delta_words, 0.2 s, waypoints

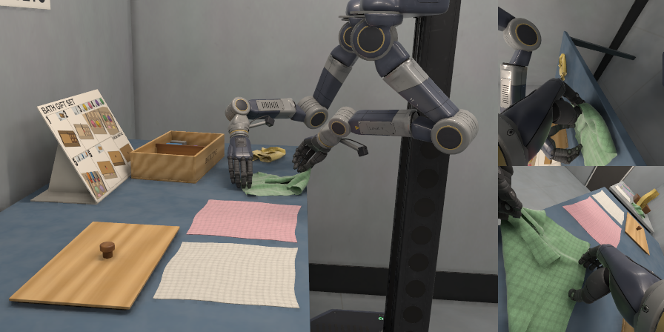R 1 460 1557, 5 100 -1, 7 -1 -100, 58, tips 15 10 125, 21 83 126, 4 83 125, -12 84 121, -27 86 109. L 177 425 1550, -55 83 6, -10 0 -100, 0, tips 10 -55 118, 22 -47 124, 4 -61 124, -13 -51 122, -27 -53 109. Base. Camera 475, 0 26 97, 100 -2 0

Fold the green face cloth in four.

R down 2 away 1 tipaway 0 close 9t500505500i500495500m500495500r500495500l500495500 L right 0t509482489i497518491m500506498r500500500l500500500 B500500500
